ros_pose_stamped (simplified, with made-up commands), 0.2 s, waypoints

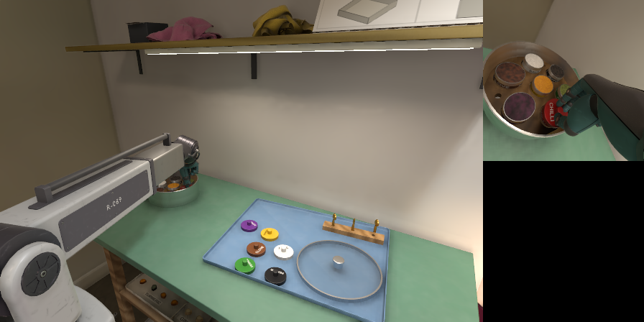R 785 109 66, 1 -1 -100, 87 50 0, 11, tips 16 34 121, 24 61 122, 6 59 122, -8 29 64, -18 31 56. Base. Camera -137 -440 586, 88 29 -38, 31 -95 -3
pose: {position: {x: 0.7846, y: 0.1091, z: 0.0665}, orientation: {x: 0.500, y: 0.866, z: 0.000, w: 0.005}}
gripper: {position: 0.0106}
thumb: {thumb_x: 0.0156, thumb_y: 0.0342, thumb_z: 0.1211}
index: {index_x: 0.0236, index_y: 0.0606, index_z: 0.1225}
middle: {middle_x: 0.0060, middle_y: 0.0590, middle_z: 0.1225}
ring: {ring_x: -0.0083, ring_y: 0.0288, ring_z: 0.0645}
little: {little_x: -0.0178, little_y: 0.0309, little_z: 0.0565}
base: {forward: 0.0000, left: 0.0000, turn_left: 0.000}

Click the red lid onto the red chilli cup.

pose: {position: {x: 0.7769, y: 0.0914, z: 0.0944}, orientation: {x: 0.500, y: 0.866, z: 0.000, w: 0.005}}
gripper: {position: 0.0277}
thumb: {thumb_x: 0.0146, thumb_y: 0.0264, thumb_z: 0.1211}
index: {index_x: 0.0235, index_y: 0.0703, index_z: 0.1224}
middle: {middle_x: 0.0060, middle_y: 0.0692, middle_z: 0.1225}
ring: {ring_x: -0.0083, ring_y: 0.0292, ring_z: 0.0716}
little: {little_x: -0.0178, little_y: 0.0309, little_z: 0.0640}
base: {forward: -0.0001, left: 0.0000, turn_left: 0.000}
